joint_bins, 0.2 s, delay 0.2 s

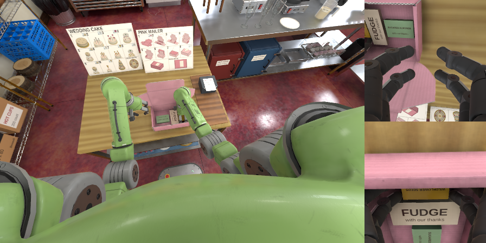R joints -15 0 32 60 36 -111 -129, 512 -75 791, 1 0 -100, -100 1 -1, 70, tips 18 -43 147, 18 43 147, -18 43 147, -18 -43 147. L joints -4 -28 72 75 58 -138 -33, 490 165 981, 17 -11 -98, 4 99 -10, 29, tips 18 22 147, 18 -22 147, -18 -22 147, -18 22 147. Torso joints 776. Base. Camera 115 12 1600, 40 -9 -91, -19 -98 2

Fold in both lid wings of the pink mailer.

128 124 135 132 133 118 133 153 128 128 128 128 128 128 128 128 128 128 128 128 126 130 127 129 127 125 118 58 128 128 128 128 128 128 128 128 128 128 128 128 128 128 128 128
